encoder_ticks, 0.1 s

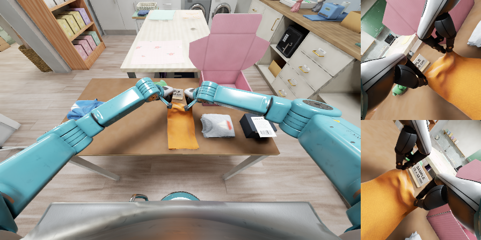R joints 73 24 -85 87 33 -56 53, 584 -48 882, 11 0 -99, 92 38 10, 0, tips 15 37 125, 16 52 126, 6 45 63. L joints 58 21 -61 88 28 -63 34, 590 61 890, 11 -1 -99, -91 39 -11, 0, tips 15 -40 125, 17 -53 126, 7 -45 63. Torso joints 319. Base. Head 0 54. Camera 137 0 1364, 58 0 -81, 0 -100 0
2876,2320,1082,3042,2429,1412,2652,0,15,37,125,16,52,126,6,45,63,2704,2292,1358,3045,2371,1331,2434,0,15,-40,125,17,-53,126,7,-45,63,319,0,0,2048,2047,2667

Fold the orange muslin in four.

2874,2324,1083,3053,2418,1409,2658,0,17,58,117,20,31,117,6,44,63,2702,2293,1358,3052,2366,1329,2437,0,17,-60,117,20,-33,117,7,-45,62,319,0,0,2048,2047,2667
